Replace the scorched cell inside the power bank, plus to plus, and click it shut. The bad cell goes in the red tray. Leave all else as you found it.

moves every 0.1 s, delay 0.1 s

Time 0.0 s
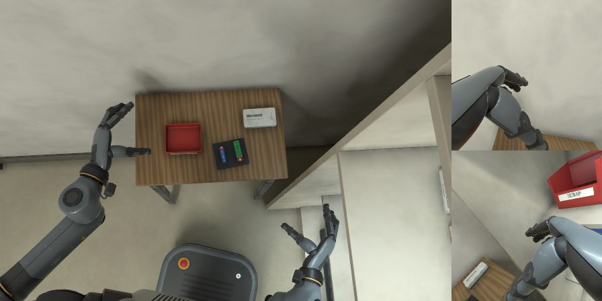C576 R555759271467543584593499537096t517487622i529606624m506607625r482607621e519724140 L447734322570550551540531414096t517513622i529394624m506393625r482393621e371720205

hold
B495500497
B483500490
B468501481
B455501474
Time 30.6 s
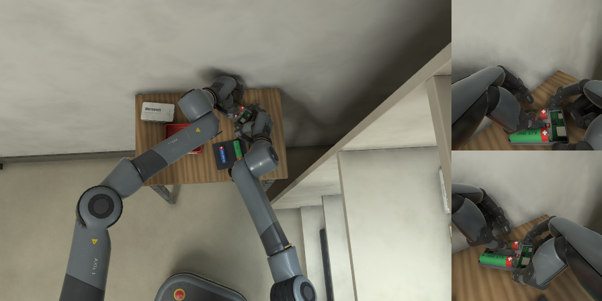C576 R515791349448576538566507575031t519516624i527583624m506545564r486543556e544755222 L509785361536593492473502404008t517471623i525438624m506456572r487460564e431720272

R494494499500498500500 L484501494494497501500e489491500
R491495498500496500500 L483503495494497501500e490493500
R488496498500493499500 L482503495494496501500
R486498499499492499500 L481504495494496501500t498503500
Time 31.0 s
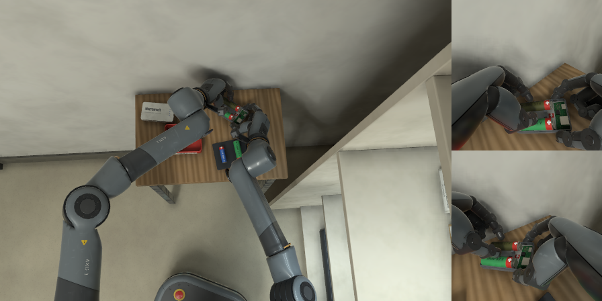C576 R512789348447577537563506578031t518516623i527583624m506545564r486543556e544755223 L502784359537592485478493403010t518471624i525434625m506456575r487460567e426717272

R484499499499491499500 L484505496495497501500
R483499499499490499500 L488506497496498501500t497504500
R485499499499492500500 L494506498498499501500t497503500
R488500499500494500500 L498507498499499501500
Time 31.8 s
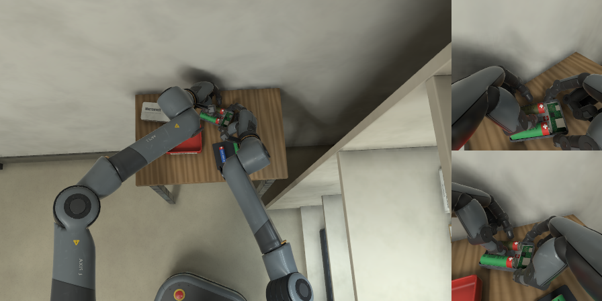C576 R502791346444579525547506588031t518516623i527583624m506545564r486543556e541752224 L495787357536591479484484403012t515474623i525434625m506456575r487460567e421717271

L500501500
L500501500t501502501
hold
L500500500500500499500
L499499500501500498500
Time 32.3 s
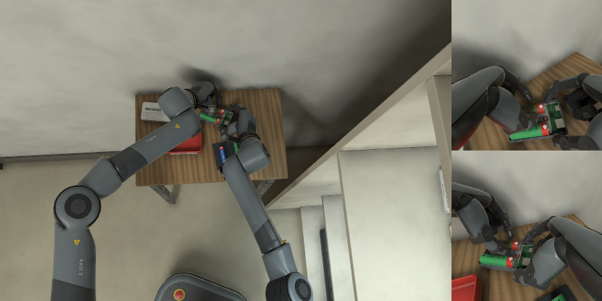C576 R502791346443579525547506588031t518516623i527583624m506545564r486543556e541752224 L495787357536591479484484403012t516473624i525434625m506456575r487460567e422717271

L499500500502500497500
L499502501502500497500t501502500
L499506501501499498500
R500500500 L499509500t500501500
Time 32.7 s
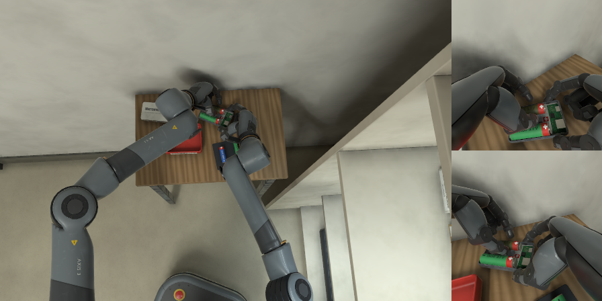C576 R502791346443579525547506588031t518516623i527583624m506545564r486543556e541752224 L494787357539590481483487402012t517474624i525434625m506456575r487460567e420717271

L500509499t499496500i500504500
L500507499t499501500
Li499504500
R500498500 L500505500t498502500i499504500
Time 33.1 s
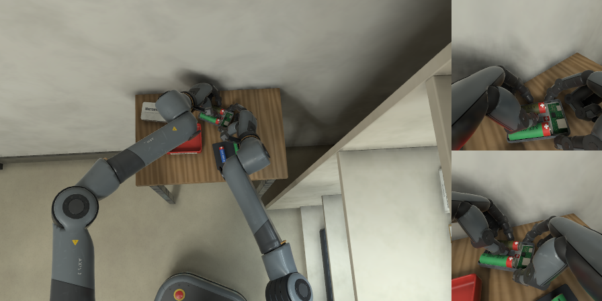C576 R502791346444579525547506588031t518516623i527583624m506545564r486543556e541752224 L494790357540590482484487402009t519472624i525437625m506456575r487460567e420719271

Lt499498499i500502499
Lt499487497i499511496m500500498r500500498
L500504499501500500500t501476493i499520491m500500497r500500497
L499504499502500499500t502470489i498526487m500500497r500500497
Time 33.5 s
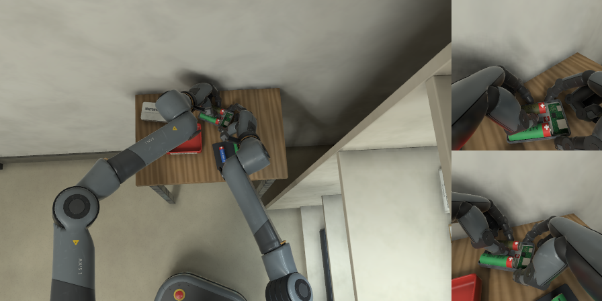C576 R502791346444579525547506588031t518516623i527583624m506545564r486543556e541752224 L494790357540590481484487402008t518473623i525440624m506456574r487460566e420719271

L499503500506500498500m500500497r500500497
L498503500511500496500t503470489m500500497r500500497
R500498500500499500500 L497502499512500495500t504470489i498521490m500500497r500500497
L498501498510500495500m500500497r500500497
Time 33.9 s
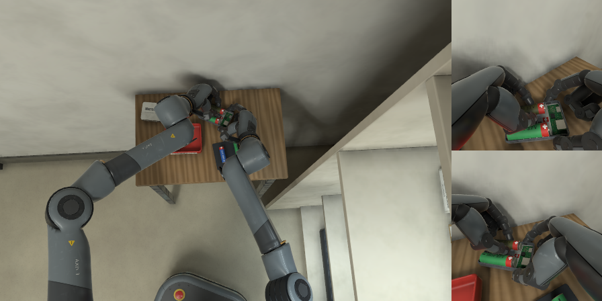C576 R502791346443579525547506588031t519516624i527583624m506545564r486543556e540752225 L495789357544589490484497401004t516471623i524445622m506456570r487460562e416718270

L499498499506500497500i498521489m500500497r500500497e490502498
L500495500
L500491502497500502500t505472488i498523488m500500497r500499498
R501501499 L500487503491500504500e515484503
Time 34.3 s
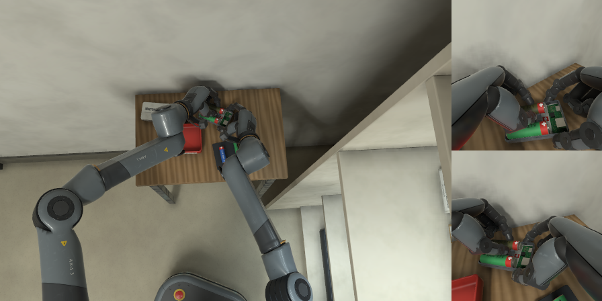C576 R502790347444579525547506588032t520516624i527583624m506545564r486543556e541752225 L494788357547588498484506401003t516469623i524443624m506456567r487460558e411718269

L501485502489501505500t505473489i498521489m500499498r500499499
Rt504542485 L501488500489501505500
L501493500493500504500t508476490m500499499r500499499
L501497500497500502500
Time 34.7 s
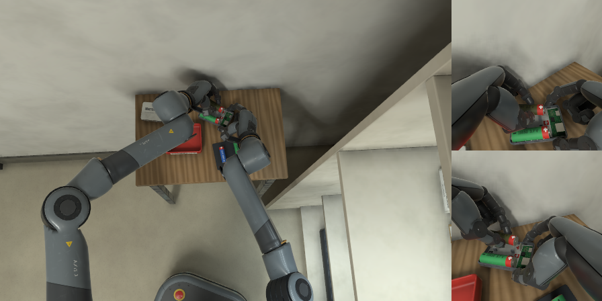C576 R502791346443579524546506588031t519516624i527583624m506545564r486543556e541752225 L494783357542589484484490402002t514467622i524443624m506455564r487458557e417714271

L500498500
hold
Rt507540487i496452483 Lt509474489i498522488r500499500
R500501500t503520496i497475496 L500499500t509476491i498521490
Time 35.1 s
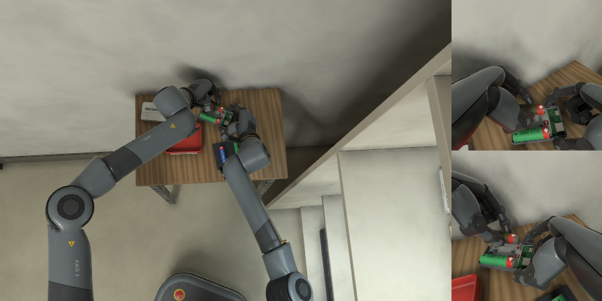C576 R502791346443579524546506588031t518517623i527583624m506545564r486543556e541752225 L494782357540590482484487402002t514468622i524443624m506455564r486458556e419714271

Rt500499500i500500501 L500498500t509477491i499520490
R500501499i500502500 L500497500t508478492i498519491
R500501499t501500500i500502500 L500497499
Rt500499500i500502500 L500497499t507479492
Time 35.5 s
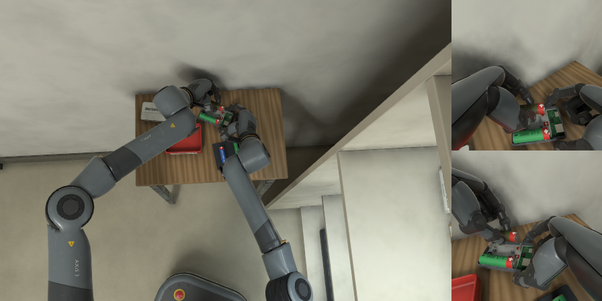C576 R502791346443579524546506588035t517514624i527585625m506545564r486543556e541753225 L494782357540590482484487402003t517468623i524443624m506455564r486457556e419713271

Rt500498500i500503500 L500496500i498519491
Rt500489500i501508500m500499504r500498504 L500496500
Rt500489500m500498507r500497506 L500496500
R503498499t499493500i500503500m500499508r500498507 L498497498
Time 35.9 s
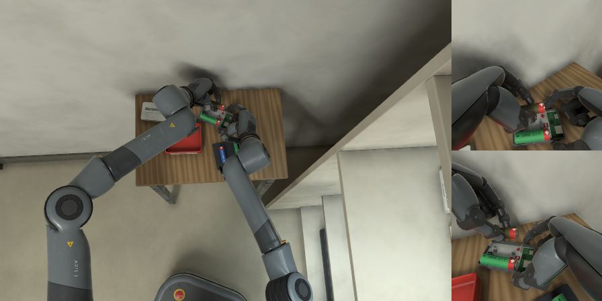C576 R502791346443579524546506588041t517510624i527589625m506545565r487542557e541753224 L494780357540590482484487402003t518468623i524442624m506455564r486457556e418713271

R508494497i500498500m500500506r500500506 L495497495
R514489495i500497500m500501504r500500504 L488498488
R520484493i500497500m500500502 L480499478i498518492
R520479490t500501500r500500501e524501492 L474499472501501501500
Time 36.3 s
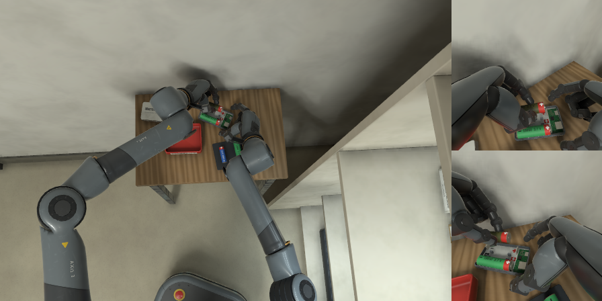C576 R505789345443579524546506588048t517503624i528591625m506544573r487540565e544753223 L492780355540590482484487402003t518468623i524442624m506455564r486457556e414711270

R515474485m500500501e525501490 L472500469502501502500
R509472477500503501500e525508485 L472501469502500503500
R506475468500507501500 L472502469501500503500
R504479461500511501500 L476501472501500503500
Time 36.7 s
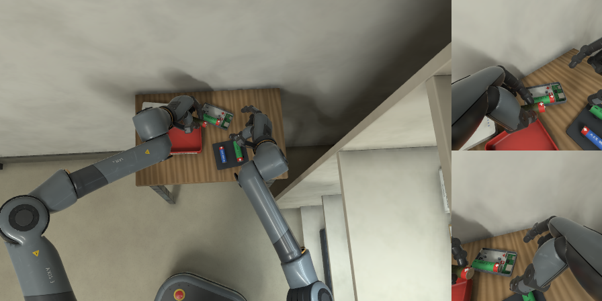C576 R512778339444578526548506587047t517503624i527590625m506544575r487540566e555756219 L480780342537591485484490402003t518468623i525442624m506455564r486457556e398704263

R504483456500514501500 L481501478501500502500
R504485454500516501500 L488501486
R503485455499517502500
R503487460499515502500
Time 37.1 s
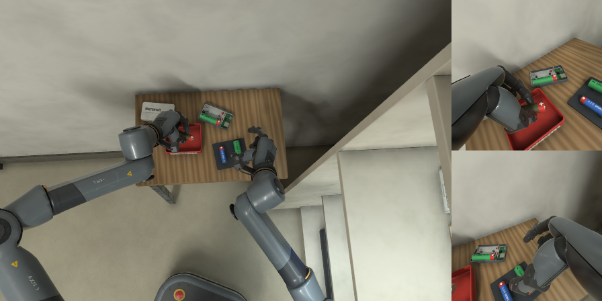C576 R514770320449577538565506576047t517503624i527589625m506544575r487540566e562765207 L471780332535593487485491402003t518468623i525442624m506455564r486457556e387703257

R502491469500512501500
R501495481500508500500e501504494
R499498492499503500500
hold
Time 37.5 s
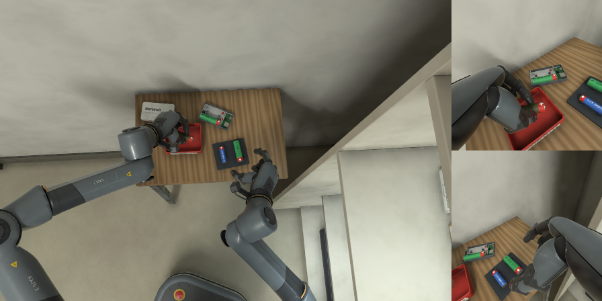C576 R516766307455576547578507562047t517503624i527589625m506544575r487540566e562771201 L471780332535593486485491402003t518468623i525442624m506455564r486457556e387703257

hold
hold
L500499499
hold
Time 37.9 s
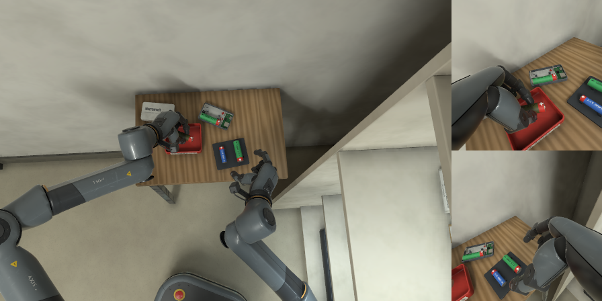C576 R516766306455576546578508562047t517503624i527589625m506544575r487540566e562770201 L471780332535593486485491402003t518468623i525442624m506455564r486457556e387703257

hold
R499500500
hold
hold
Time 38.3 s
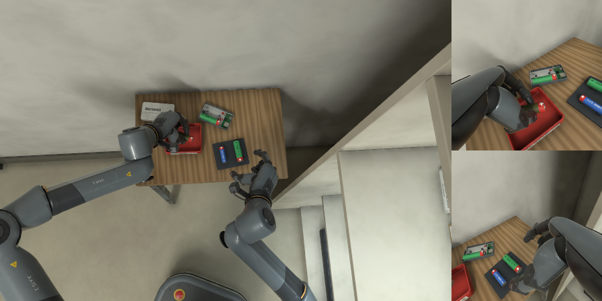C576 R516766306455576546578508562047t517503624i527589625m506544575r487540566e562770201 L471780332535593486484491402003t518468623i525442624m506455564r486457556e387703257

L500501500
L500505500501500501500
L500510500
L499515501501500501500
L499517501501500501500e504506504
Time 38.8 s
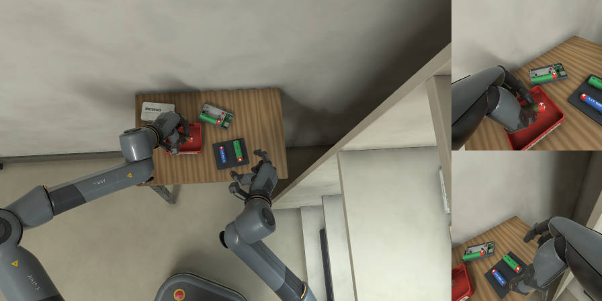C576 R516766306455576546578508562047t517503624i527589625m506544575r487540566e562770201 L471782332534593487485492402003t518468623i525442624m506455564r486457556e388704257

L499515501e505503504
L500511500500500501500t504484495i499514494e502504502
L500507499t501495499i499505499e502504502
Lt500501500i500499500
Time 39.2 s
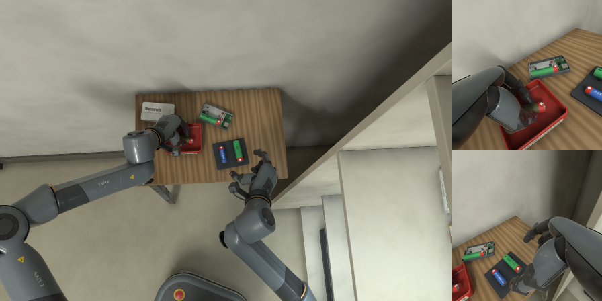C576 R516766306455576546578508562047t517503624i527589625m506544575r487540566e562770201 L471789333533594487485492402003t518468623i525442624m506455564r486457556e389706259

L499502500t500501500i500499500
Lt500501500i500499500
Lt500502500i500498500
L500501500t500505500i500494500m500501502r500501502
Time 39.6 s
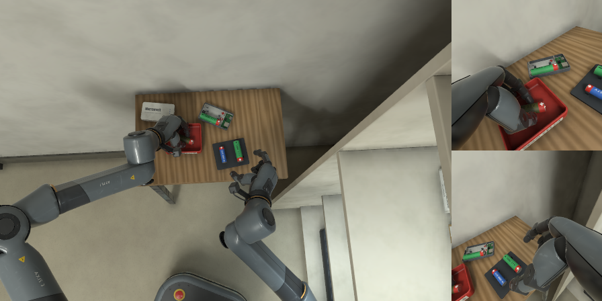C576 R516766306455576546578508562047t517503624i527589625m506544575r487540566e562770201 L471790333532594487485492402007t518471623i525440625m506455564r486457556e389706259

Lt500507500i501491500m500501505r500501505
Lt499505500i501490500m500500506r500501505
Lt499502500i501492500m500500506r500501505
Lm500500505r500501505
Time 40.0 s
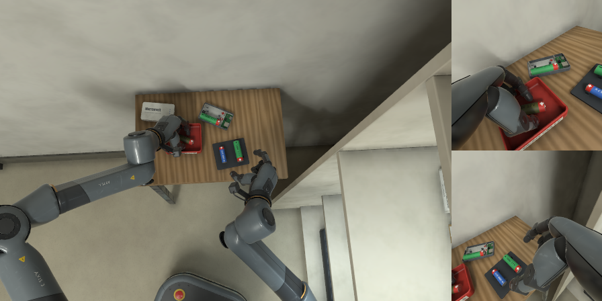C576 R516765306455576546578508562047t517503624i527589625m506544575r487540566e562770202 L471790333532594487485492402017t518477623i525432624m506456568r487458561e389706259

L500499500i500496501m500501505r500501504
L500493500i500498501r500501503
L500486500i500499501
L502480499500502500500i500503500
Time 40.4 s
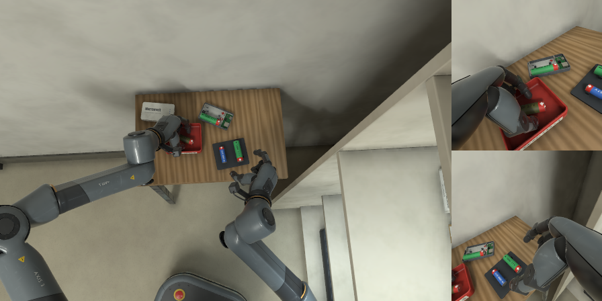C576 R516766306455576546578508562047t517503624i527589625m506544575r487540566e562770202 L471789333532594487485492402019t517477623i526427625m506456574r487459566e389706259

L506478498500504500500
L514484498501508500500i500503500
L521491497501512500500
L526497496501515500500
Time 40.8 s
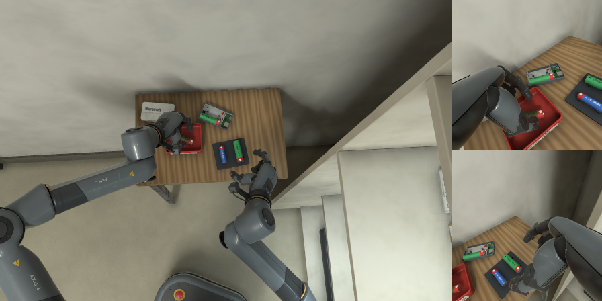C576 R516765306455576546578508562047t517503624i527589625m506544575r487540566e562770202 L474781332532594486478493403018t517477623i526429625m506456575r487460567e389702258

L528498495501517500500
L529498494501518500500
L529498494501517500500e520500510
L528499494501517501500
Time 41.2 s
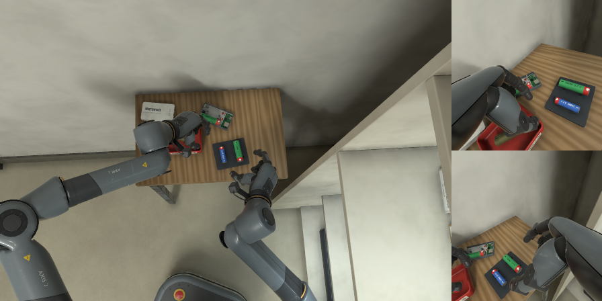C576 R516766306455576546578508562047t517503624i527589625m506544575r487540566e562770202 L486780330527594480455494411017t517477623i526430625m506456575r487460567e396702262

L528499495501517501500
L528501495501517500500
L528503494501517500500
L528504494501517500500
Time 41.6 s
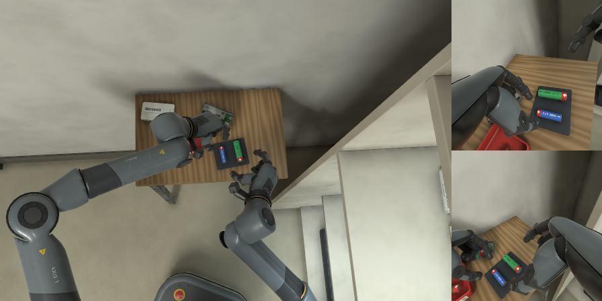C576 R516766306455576546578508562047t517503624i527589625m506544575r487540566e562770202 L498780327521595475433495426017t517477623i526430625m506456575r487460567e405706267

L528505495501517500500
L523505496501514500500
L517504497501510500500
L508502498501505500500
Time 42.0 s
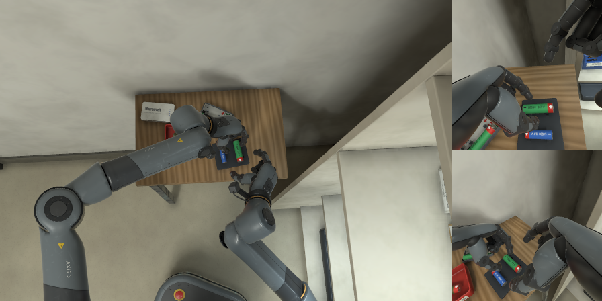C576 R516766306455576546578508562047t517503624i527589625m506544575r487540566e562770202 L509782325514595472417495444017t517477623i526430625m506456575r487460567e416713270

L503500499
L500500500500500500500
hold
hold
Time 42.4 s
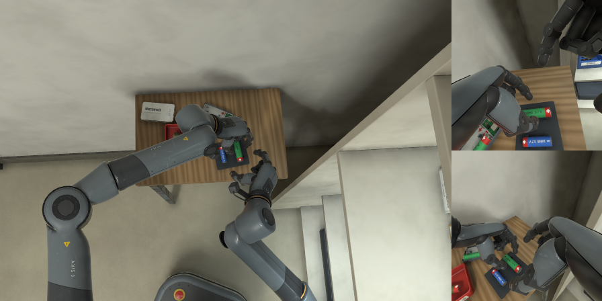C576 R516765306455576546578508562047t517503624i527589625m506544575r487540566e562770202 L512782325512595472415495448017t517477623i526430625m506456575r487460567e418714271

L500505499t500499501i500501500e500499499
L499510499t500497500i500505499e502502501
L500512500t500499500i500501500e503505501
L500513500500501500500t500497500i500502500e503507501
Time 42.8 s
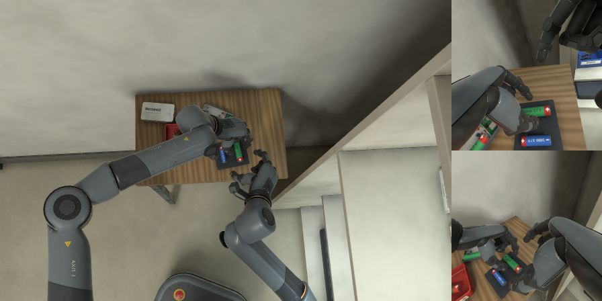C576 R516765306455576546578508562047t517503624i527589625m506544575r487540566e562770201 L512785324512595471415495448016t517476624i525432625m506456575r487460567e418715271

L500510499t500493500i500504500
R500499500 L500506500t500495500
Lt500496500i500505500
Lt500496500i500504500
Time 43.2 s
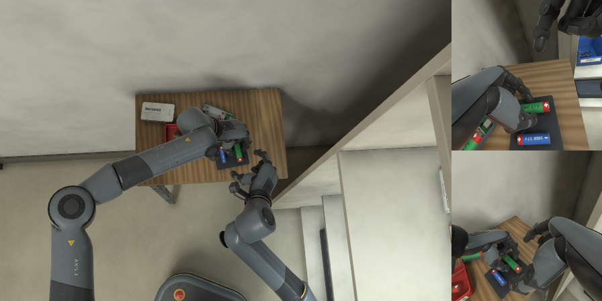C576 R516766306455576546578508562047t517503624i527589625m506544575r487540566e562770202 L512789324512595471414495449008t517471624i525436625m506456575r487460567e419717271

Lt500496500i500504500
Lt500493498i499507498m500500499r500500499
Lt501485495i499515494m500500497r500500497
Lt502481492i498519491
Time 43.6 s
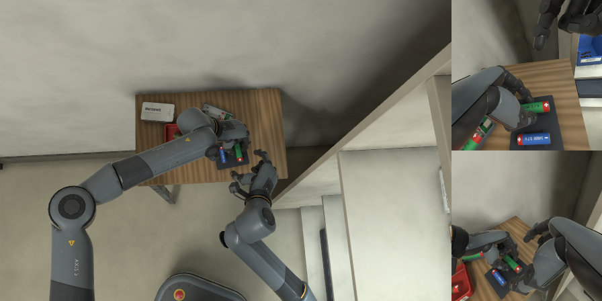C576 R516765306455576546578508562047t517503624i527589625m506544575r487540566e562770202 L512789324512595471414495448004t517468624i525439625m506456575r487460566e420717271

Lt503481493m500500497r500500497
Lt504479493i498520492m500500497r500500497
Lt505479493m500500497r500500497
Lm500500497r500500497
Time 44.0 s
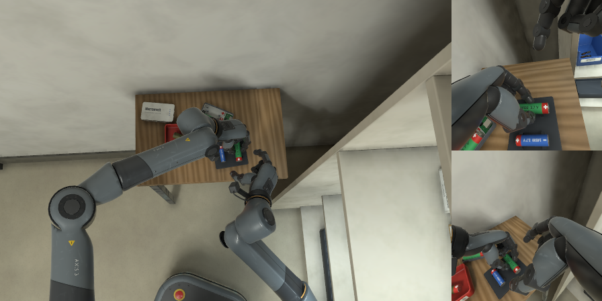C576 R516765306455576546578508562047t517503624i527589625m506544575r487540566e562770202 L512789324512595471414495448002t515467623i525441624m506456571r487460562e420717271

Lm500500497r500500497
L500495500t505481494i498518492m500500497
L500489500500499500500t505483494i498517493m500500497r500499498
L498485504500496500500t505489497i499510496m500500497r500499498
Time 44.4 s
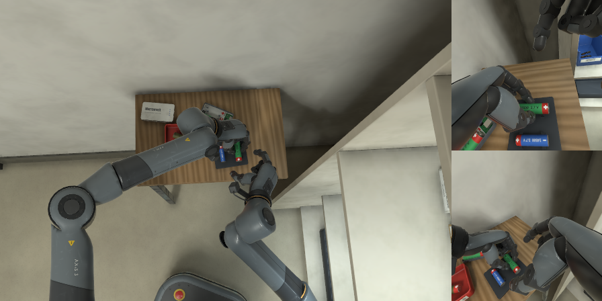C576 R516765306455576546578508562047t517503624i527589625m506544575r487540566e562770202 L512788324512595471414495448002t515467623i525441625m506456567r487460559e419717271

L495486508500493500500t505490498i499509497m500499498
R500500501500499500500 L491491513500488500500r500499499
R500501504500498500500 L489496518500484500500t503492498i499508498m500499499r500498499
R500504512500496500500 L488499519500482500500e497487499
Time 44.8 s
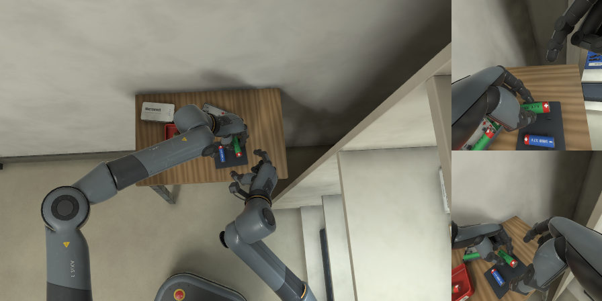C576 R516765307455576546577508563047t517503624i527589625m506544575r487540566e562770202 L510783328515595473421495439003t517468624i525440625m506455564r487458557e417713271

R499507521500492500500 L488499519500481500500t502493498i499507497
R498510531500488500500 L488498520501482500500r500500501
R497512539500484501500 L488499520501482500500t502494498i500505498m500500501
R496514544500483501500 L488499520500482500500t502492498i499507498r500501501
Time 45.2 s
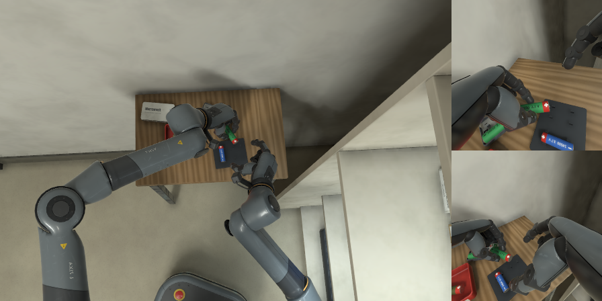C576 R515769315450577540570508571047t517503624i527589625m506544575r487540566e562767205 L504782337522595478441495420004t517468624i525440625m506455563r486457556e416708270

R497515545501483500500 L488499520500482500500t502489497i499510497
R497517542501485500500 L489499520500481500500i499511496e505492499
R497520535501489501500 L488500520500482500500t502488497i499512496e506495500
R498523526501494501500 L488502521501483500500r500499499e506500501
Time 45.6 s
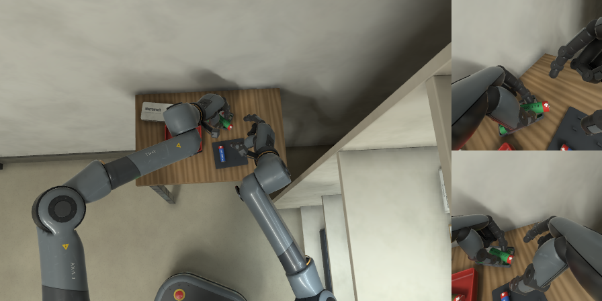C576 R513776334441577526549509587047t517503624i527589625m506544575r487540566e558758216 L499782346527595485465495406004t517468623i525440625m506455564r487458557e417705270

R499525519501498500500 L487505521500483500500t503489497i499511496m500500499e508503502
R499518511 L489506518500486500500
R500508505 L492505513500490500500t502491497i499509497
R500502501 L495503507t502490497i499510497
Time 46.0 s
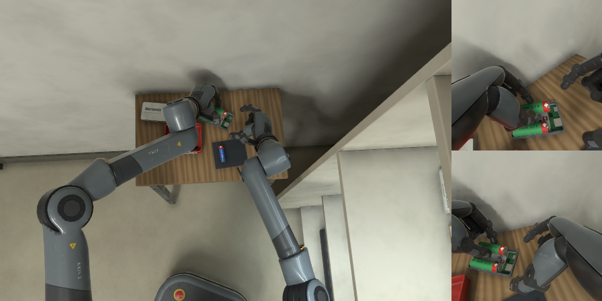C576 R512785343439576522544508589047t517503624i527589625m506544575r487540566e551754221 L494784355531595492489495401003t517468624i525440625m506455563r486457556e420705270

Li499509497
L501499499501500500500t502491498
Li499508497
L500499500t502492498
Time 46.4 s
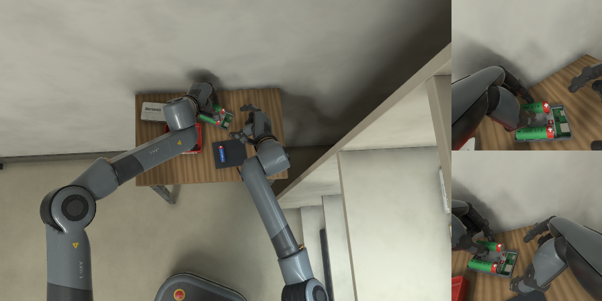C576 R512785343440576523544508589047t517503624i527589625m506544575r487540566e550754221 L493785357531595493493495400004t517468623i525440625m506455563r486457556e421706271

hold
L500501500
L499504499
L499506499500500501500
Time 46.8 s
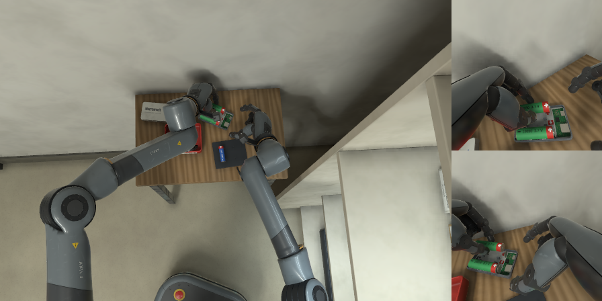C576 R512785343440576523544508589047t517503624i527589625m506544575r487540566e550754221 L493785357531595494493496400004t517468624i525440625m506455563r486457556e421707271

L499507500
L500507500
L499507499t502493498i499506498
L499506499t501498499i500502499
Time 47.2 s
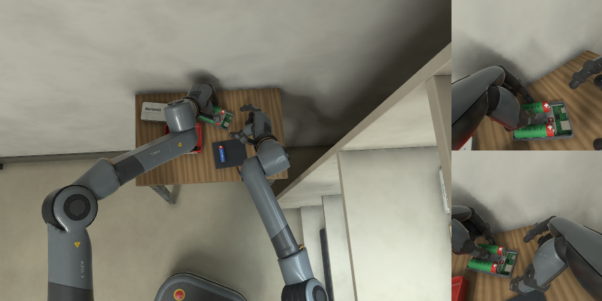C576 R512785343440576523544508589047t517503624i527589625m506544575r487540566e550754221 L493788357530595494493496400004t517468624i525440625m506455563r486457556e421708271

L499506500t500501500i500499500
Li500499500
Lt500502500i500498500
L500500500t500502500i500498500
